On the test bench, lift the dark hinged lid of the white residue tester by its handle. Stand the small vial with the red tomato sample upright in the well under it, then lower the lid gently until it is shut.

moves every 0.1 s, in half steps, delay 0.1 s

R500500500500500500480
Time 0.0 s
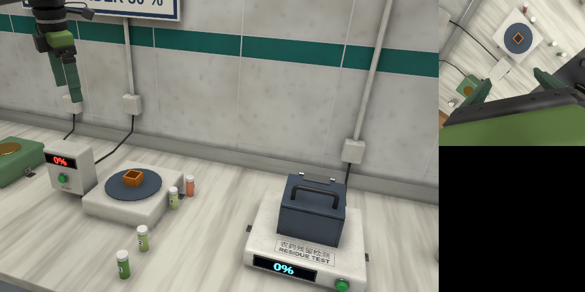C528 R410576452501600509562506422110e411509422

R500500500500528502500
R500500500501570506500
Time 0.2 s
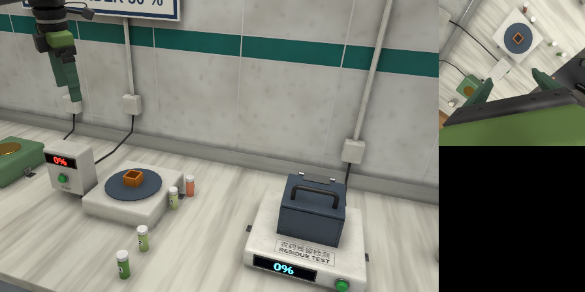C528 R410576452501600509562506422095e411509422

R500500500501606510500
R500500500501624510500
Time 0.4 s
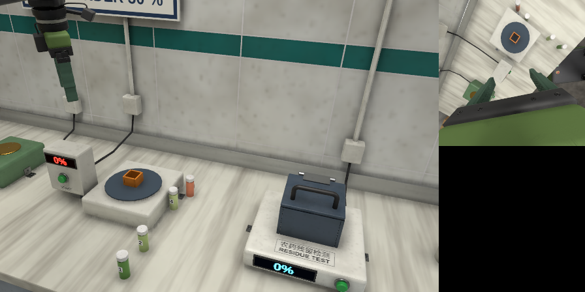C528 R410576452501600509535508406090e411509421

R500500500502630512500
R500500500502632512500
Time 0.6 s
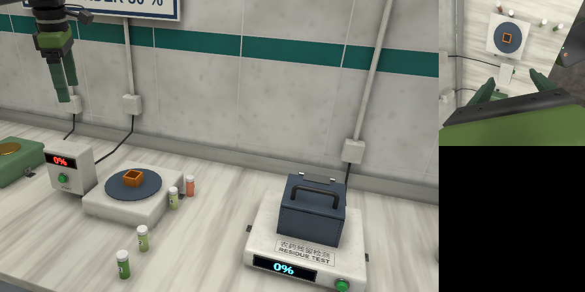C528 R410576452501600509507509401090e411509421

R500500500502634512500
R500500500502634512500
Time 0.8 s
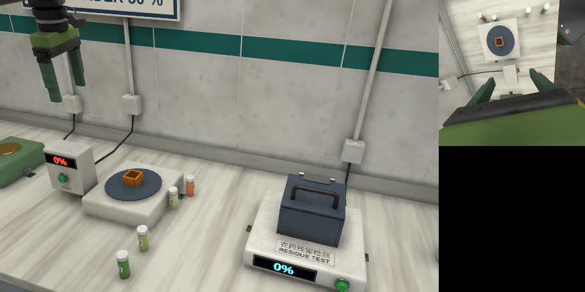C528 R410576452501600509459508409090e411509421

R500500500500634512500
R500500500500634512500
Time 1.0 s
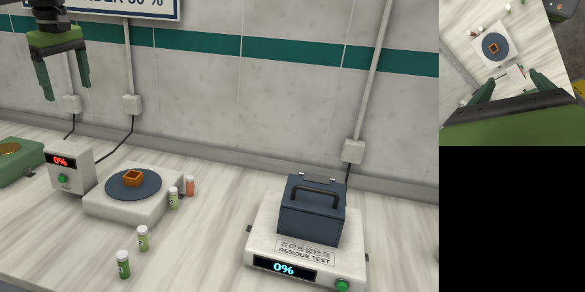C528 R410576452501600509434507425090e411509421

R500500502502632512500
R500500500502632512500
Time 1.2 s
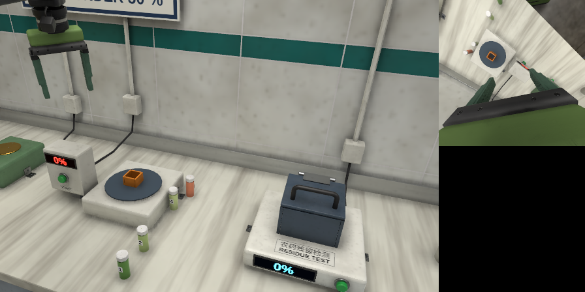C528 R410576452501600508406504465090e411509422

R500500500502632512500
R500500500502634512500
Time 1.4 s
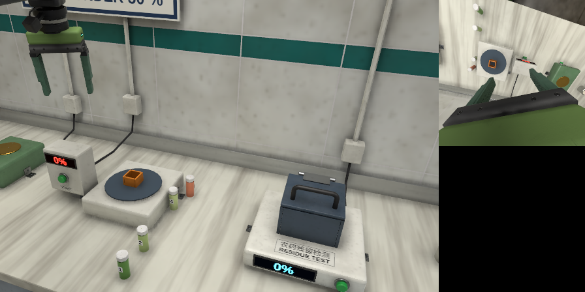C528 R410576452501600509400501493090e411509421

R500500500502634512500
R500500500502632512460
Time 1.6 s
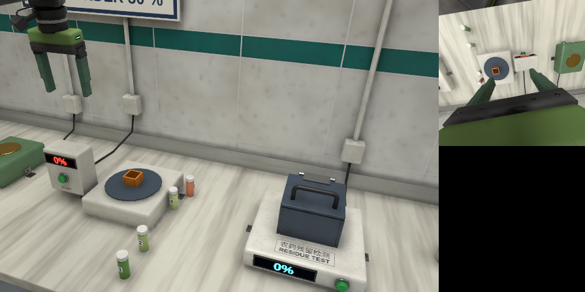C528 R410576452501600509409497541090e411509421

R527500505503610506460
R572498509504576498462
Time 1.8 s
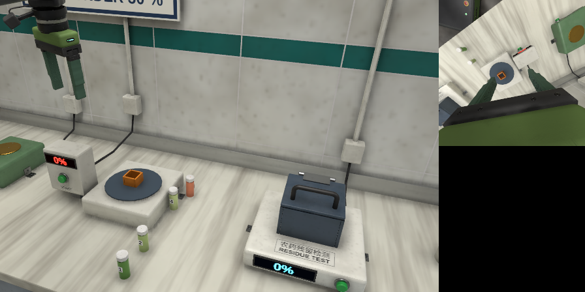C528 R410576452501600509424495565076e411509421

R610498512505548491500
R630496510506532487500
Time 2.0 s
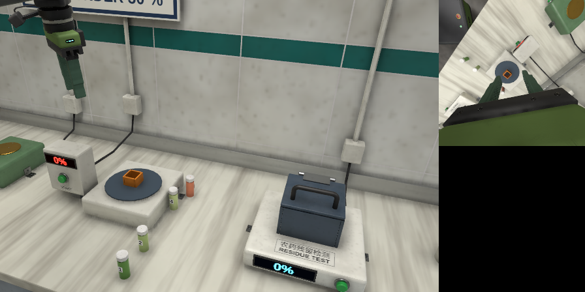C528 R416576453504599509440495580048e414509422

R636494507506526485500
R637494503506524485500
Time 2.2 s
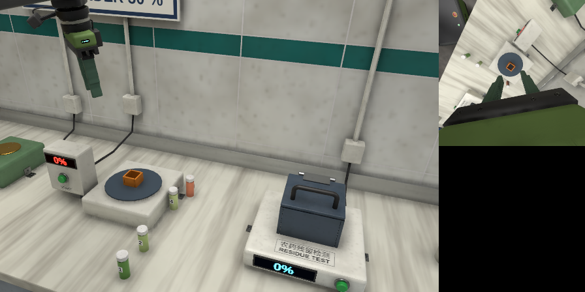C528 R428575454508599511447495585045e421509422

R639494499506524485500
R639492497508524483500
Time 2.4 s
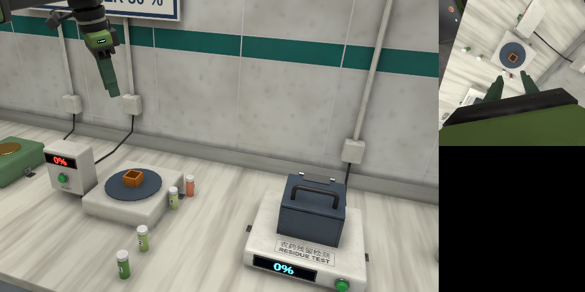C528 R439575454513598511453496588045e428509422

R636492493508524483500
R636490489506524483500
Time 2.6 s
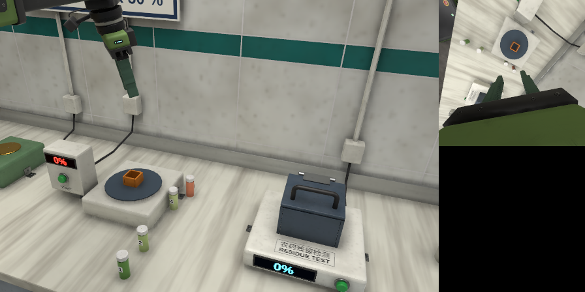C528 R451574454518597513459496591045e435509421

R635488485506526483500
R637488483506526483500
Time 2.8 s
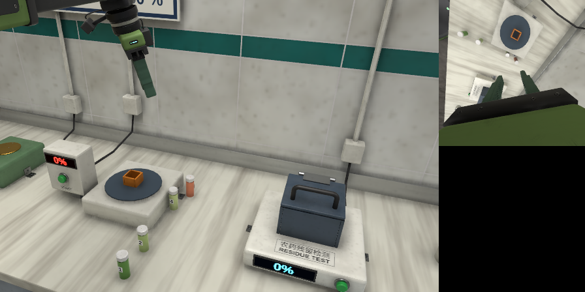C528 R463574453524596513466496594045e442509420

R634486477506526483500
R634486473506524483500
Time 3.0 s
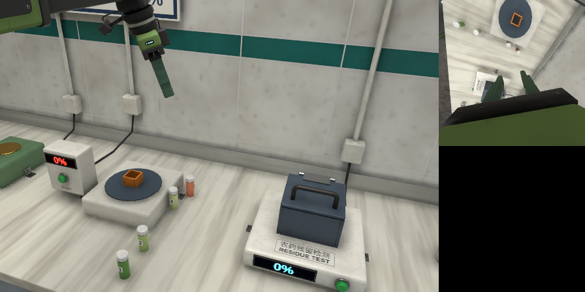C528 R474573451529595512473496596045e449509419

R633484469506524483500
R633484467506524483500
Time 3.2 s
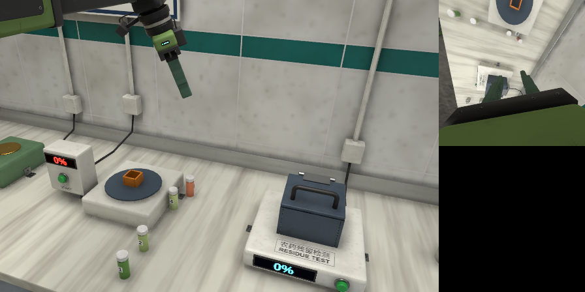C528 R488571448535593512481495598045e459509416

R630484463506526483500
R630482459506526483500
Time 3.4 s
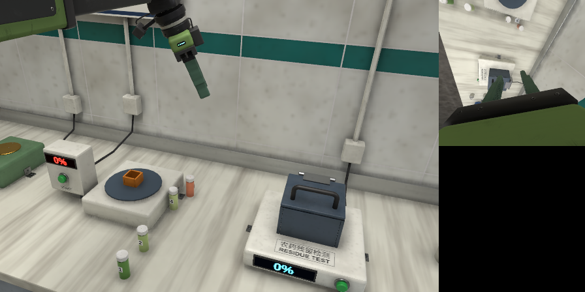C528 R497570446539591511487494599045e463509415

R627482456506526483500
R627480452506526483500
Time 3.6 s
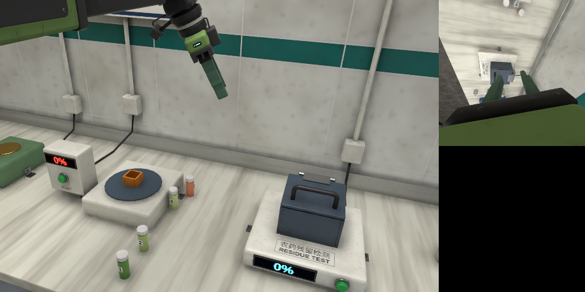C528 R508569443544589509494493600045e469509413

R626480448506526483500
R624480444506524483500
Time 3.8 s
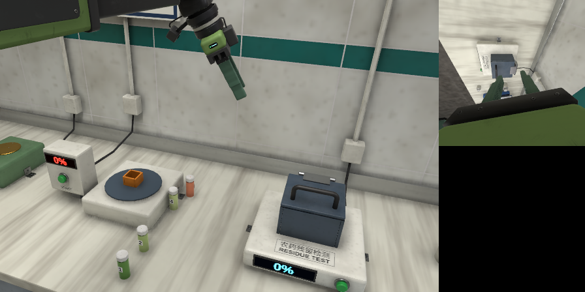C528 R521567437550587507503491599045e480509410

R621478440506524483500
R619478437508526483500
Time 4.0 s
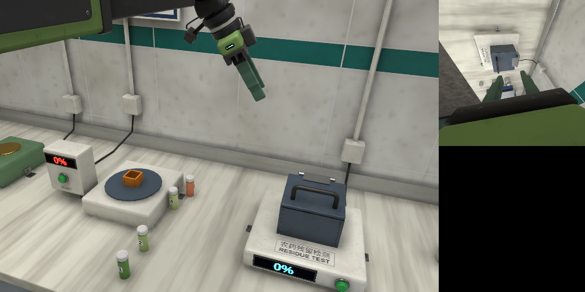C528 R532566433554584505510488599045e486509406

R616478433508526483500
R614476431506526483500
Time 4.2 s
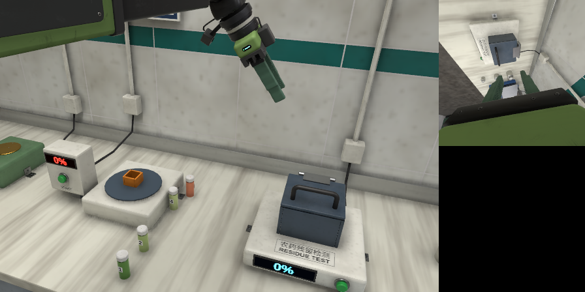C528 R542564427558582502517485597045e492509403

R614476427506526483500
R611476425506526483500
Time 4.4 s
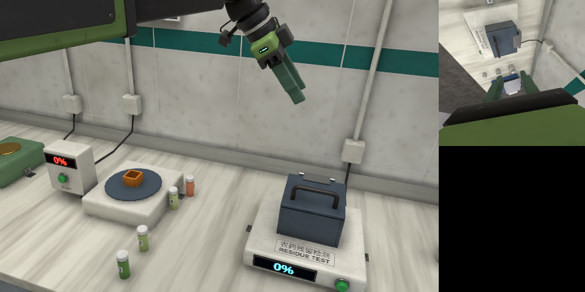C528 R549562422561579500522483596045e495509401

R587480437504520487500
R552488461503512492500
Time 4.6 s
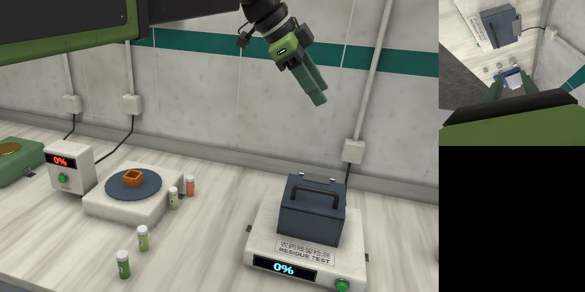C528 R559561416564577497528481594045e502509398

hold
R504496498
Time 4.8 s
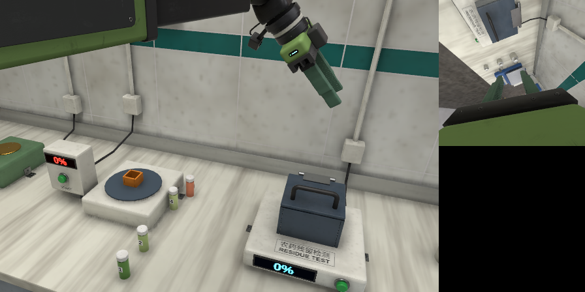C528 R563560413565576495531479593045e506509395

hold
hold
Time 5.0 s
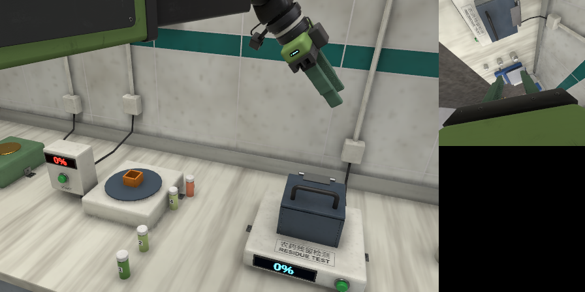C528 R563559413566575495531479593045e506509395

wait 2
R500502502
R500510500e500510502
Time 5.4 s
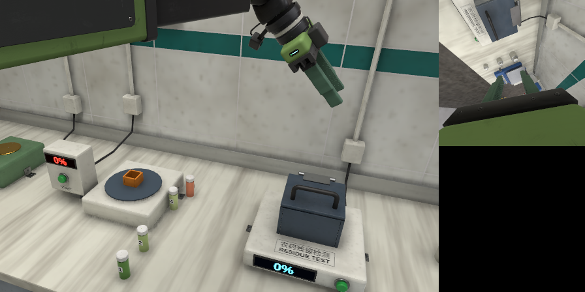C528 R563559413566575495531479593045e506509395

R500524500e500524500
R500538500e500538500
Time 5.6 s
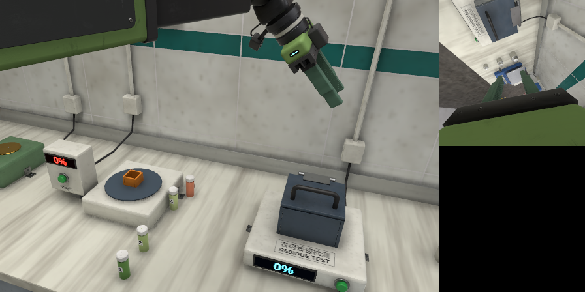C528 R563560413566575495531479593045e506509395

R500550500e502548502
R500562500e504554501
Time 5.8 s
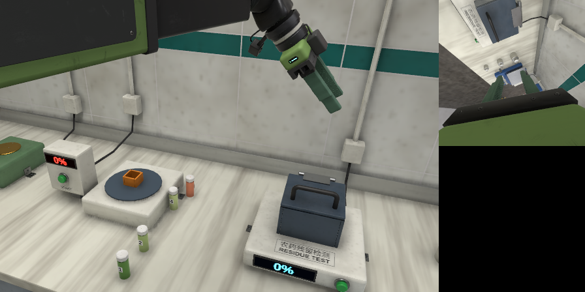C528 R563564413566575495531479593045e506512395

R500570500e508556501
R500570500e506558501
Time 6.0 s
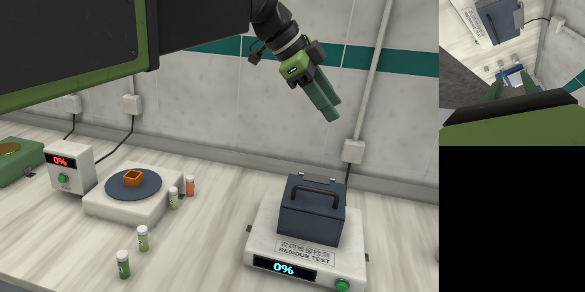C528 R563570413565576495531479593045e506519395

R500568500e504558501
R500564500e502556502
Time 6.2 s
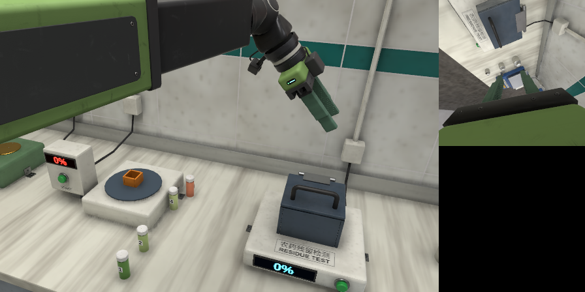C528 R563574413564576495531479593045e507522395

R500562500e500556502
R500564500e502556502
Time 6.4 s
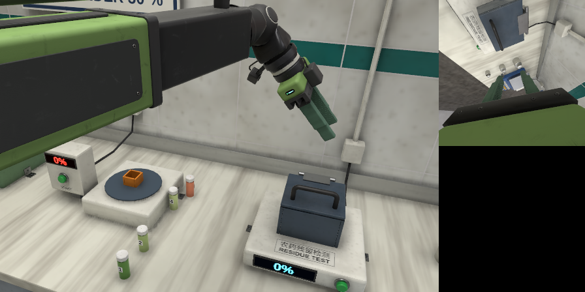C528 R563579413564576495531479593045e507527395

R500564502e502556502
R500564502e500556502
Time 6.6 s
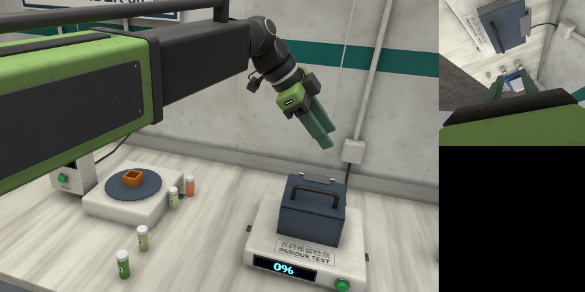C528 R563585413564576495531479593045e507534395

R500564500e502556502
R498562500e500556500
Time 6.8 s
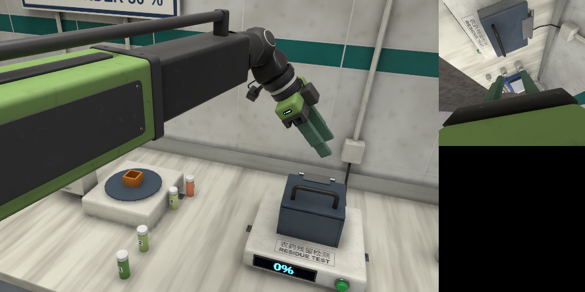C528 R563590413564576495531479593045e507539395

R498562500e500558500
R500564500e500558502
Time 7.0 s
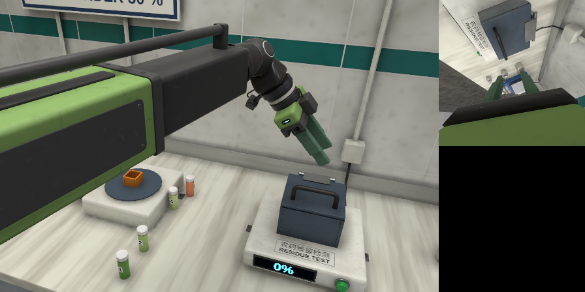C528 R563594413565576495531479593045e507542395

R500564500e502558502
R500564500e502558502
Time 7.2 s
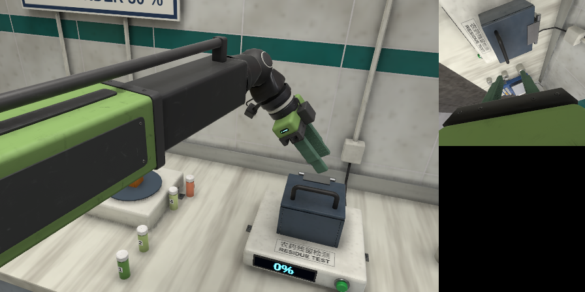C528 R563599413565576495531479593045e506547395

R500560500e498558500
R500552500e494558501
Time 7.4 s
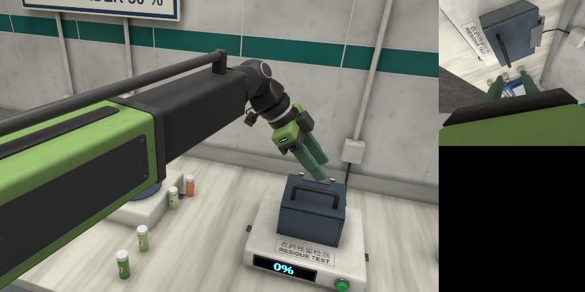C528 R563605413565576495531479593045e506554395

R500538500e494544501
R500524500e496526501
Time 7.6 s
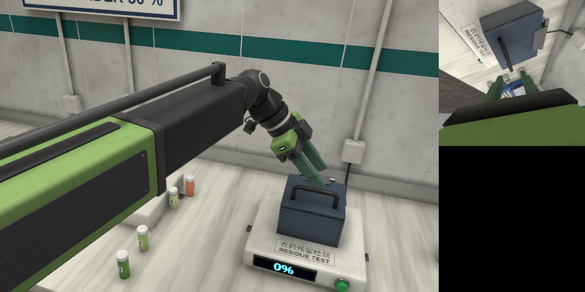C528 R563609413565575495531479593045e506557395

hold
hold
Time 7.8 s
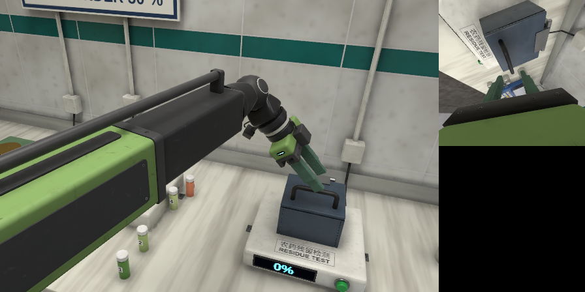C528 R563610413566575495531479593045e506560395

hold
R500502502500500502489
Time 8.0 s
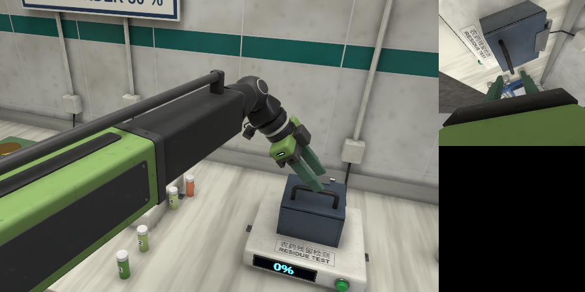C528 R563611413566575495531479593045e506560395

R503520506504496514500
R505538509509494527492
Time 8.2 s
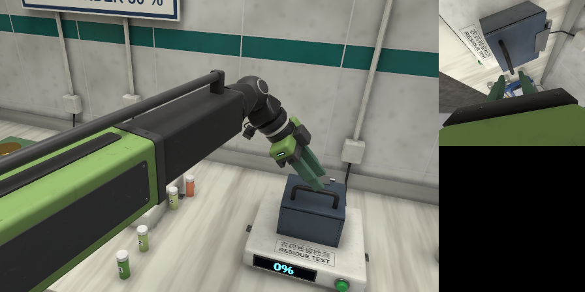C528 R563611413564576496531479593034e507560395

R507550511513490537500
R505550511513490541496
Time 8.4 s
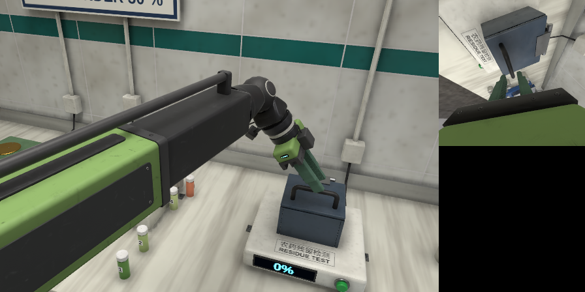C528 R564615414557582500531479593028e512560393

R503546510513490541500
R501538508513492539500
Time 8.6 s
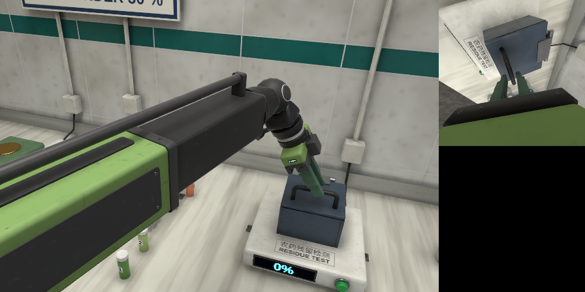C528 R564619415549587503530479593024e515560392

R501524506509494527500
hold
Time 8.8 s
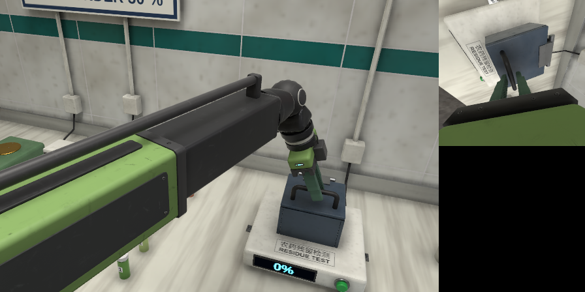C528 R564622415539592508531479593024e521560391

hold
R498500500500500502486
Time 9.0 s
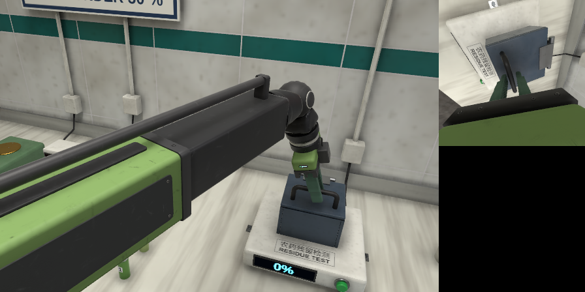C528 R564622416536593509530479593024e525560390

hold
hold
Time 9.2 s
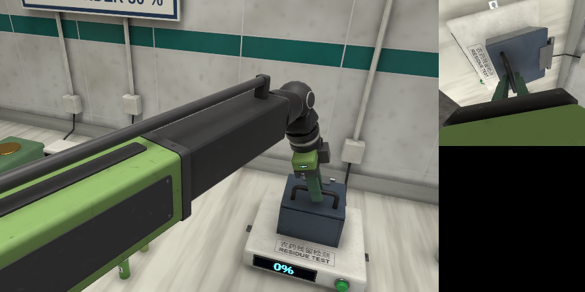C528 R564623416535593509531479593012e525560390

R500500502500500500497
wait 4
R505488505496502486500
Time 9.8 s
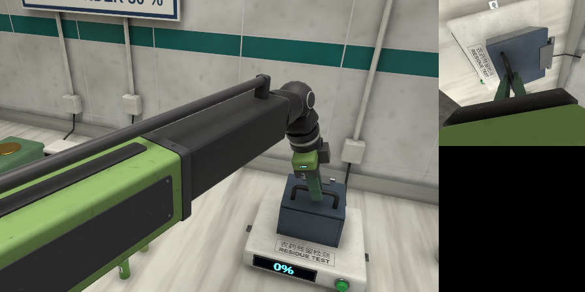C528 R564623416535593509531479593012e525560390

R509474509493506473500
R512460517489508461500
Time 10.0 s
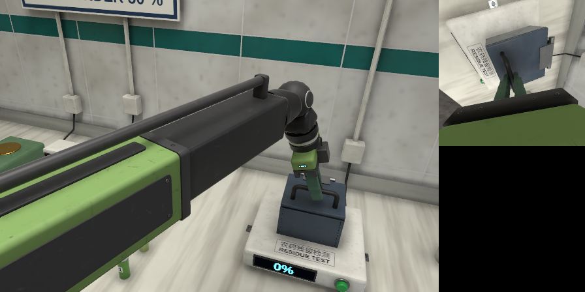C528 R564622416538592508531479593012e524560390

R515452522487510457500
R518446530489510457500
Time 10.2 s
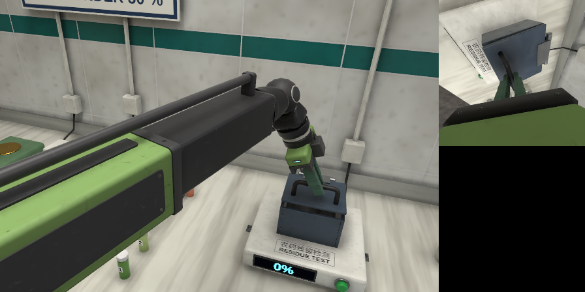C528 R565617417552586502531479593012e517560395

R519442538487510457500
R520438548489508459500
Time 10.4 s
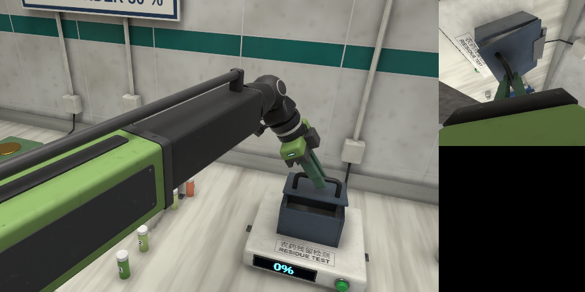C528 R566614419559581498531479593012e514560398

R521436558491508461500
R522440566493506465507
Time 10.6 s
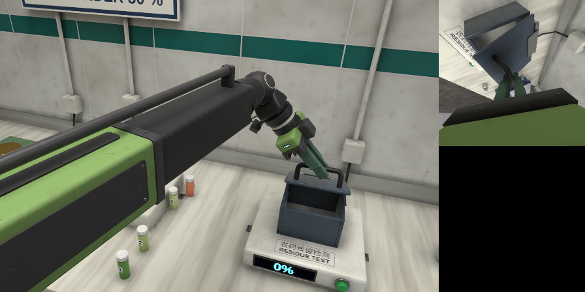C528 R568609422568573494531479593012e511560404

R523444572494506469505
R524454576495504474500
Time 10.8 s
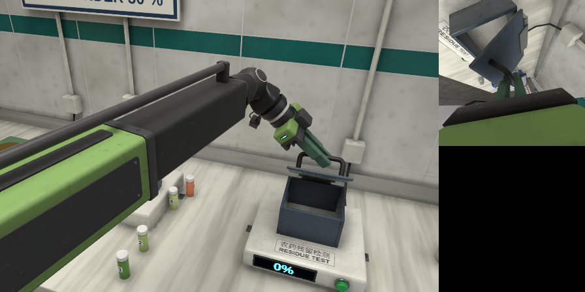C528 R570604427575566490531478592012e508560410

R522460578495502478500
R522470580498502484500
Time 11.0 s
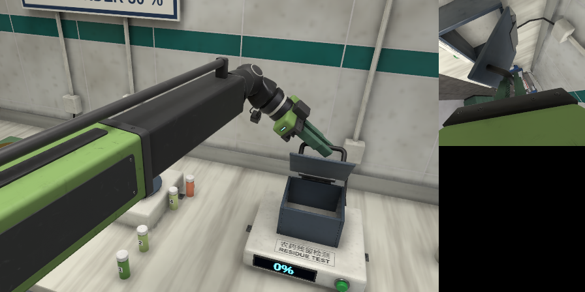C528 R572600433579560488531478592012e507560418

R520478580
R518488574501500494500
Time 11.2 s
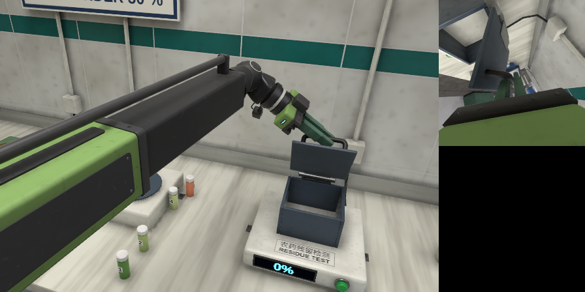C528 R574598440582556486531477592012e508560425

R517494570
R514500561502498500500
